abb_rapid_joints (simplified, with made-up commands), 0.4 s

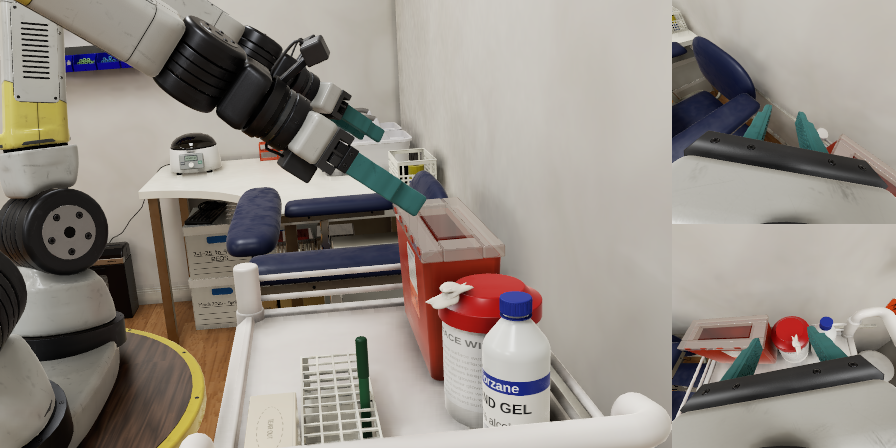R joints -1 -8 19 136 102 -10 78, 551 -44 1156, 77 16 -62, 20 -98 0, 79. L joints 42 -4 16 126 76 -7 100, 564 437 1159, 71 41 -58, 50 -87 0, 42. Camera 449 -827 1341, 4 96 -27, 100 -6 -7
T_ROB_R: MoveAbsJ [-1.0,-7.6,18.5,135.6,101.7,-10.3,78.0], v10, fine, tool0;
T_ROB_R: g_MoveTo 78.6;
T_ROB_L: MoveAbsJ [41.7,-3.8,15.8,126.0,76.0,-7.3,100.2], v10, fine, tool0;
T_ROB_L: g_MoveTo 42.3;

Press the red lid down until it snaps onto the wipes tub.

Stop;
